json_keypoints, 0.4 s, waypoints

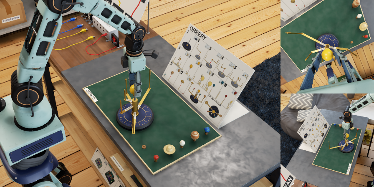R 448 -37 187, 0 -1 -100, -23 -97 0, 54. Base. Camera -186 -1033 1242, 41 61 -68, 84 -55 1
{"arm": {"points": [447.4, -36.3, 307.3, 456.3, -1.1, 187.1, 439.6, -73.0, 187.5]}, "base": [0.0, 0.0, 0.000]}

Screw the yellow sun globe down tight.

{"arm": {"points": [447.4, -36.7, 307.3, 450.2, -20.0, 187.2, 445.8, -54.7, 187.4]}, "base": [0.0, -0.1, 0.000]}
